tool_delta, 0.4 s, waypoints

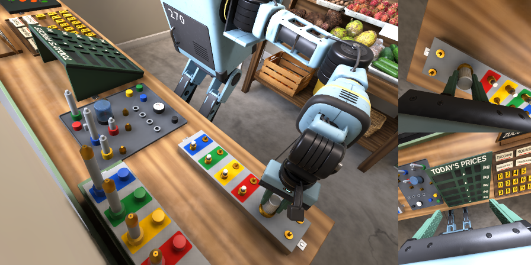R -381 201 838, 0 100 -1, -69 0 72, 110. L 244 505 245, 0 100 0, -86 0 51, 29. Base. Camera 575, 9 73 67, 99 -12 0

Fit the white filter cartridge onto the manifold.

R501499500500500500500 L504497504500500500497 B500500500
